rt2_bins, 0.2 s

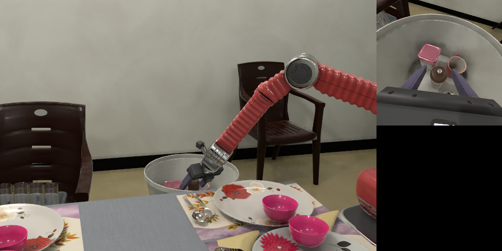R 598 -520 629, 15 -65 -74, -98 -22 0, 82. Camera 1069 1030 1378, -27 -92 -29, -96 27 3

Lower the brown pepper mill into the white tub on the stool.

0 128 130 135 128 128 128 92
